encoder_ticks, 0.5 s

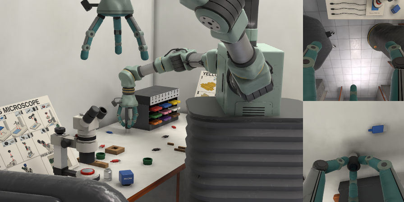R joints 81 67 -105 52 -101 82 -146, 452 -647 43, 0 0 -100, 26 -97 0, 24, tips 0 -20 145, 18 10 146, -17 9 146. L joints 151 50 -126 75 -119 149 -131, 426 419 506, -1 0 -100, 0 -100 0, 142, tips 0 82 147, 71 -41 147, -71 -41 147. Torso joints 334. Base. Camera 331 1601 638, 0 -98 -21, -100 -1 2
2969,2810,850,2635,900,2979,388,24,0,-20,145,18,10,146,-17,9,146,3765,2614,613,2906,689,3743,556,142,0,82,147,71,-41,147,-71,-41,147,334,0,0,2048

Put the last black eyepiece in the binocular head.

2997,2819,845,2650,881,3005,387,9,0,-14,143,9,5,142,-8,4,141,3765,2614,613,2906,689,3743,556,142,0,82,147,71,-41,147,-71,-41,147,334,0,0,2048
